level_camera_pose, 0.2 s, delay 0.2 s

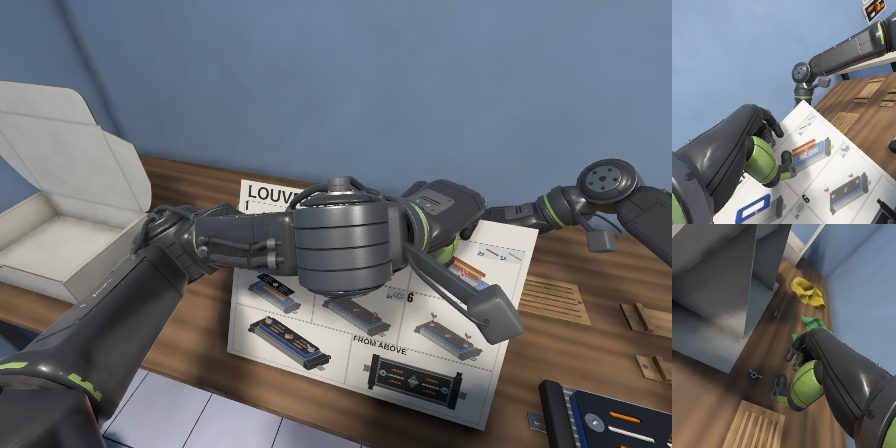R 273 435 404, -6 100 3, -93 -7 35, 12, tips 18 28 106, 17 66 108, 6 43 74, -9 40 66, -21 39 60. L 148 276 279, 35 88 32, -62 47 -63, 12, tips 17 -27 107, 18 -66 108, 6 -43 74, -10 -40 66, -21 -39 59. Base. Camera 527, 0 64 77, 100 0 0
R568609351494600503407493535012t500500500i500500500m500500500r500500500l500500500 L537569320535588532438547437012t500500500i500500500m500500500r500500500l500500500 B500500500

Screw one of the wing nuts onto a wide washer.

R568611351i500501501r500500499 Li500501500l501501499
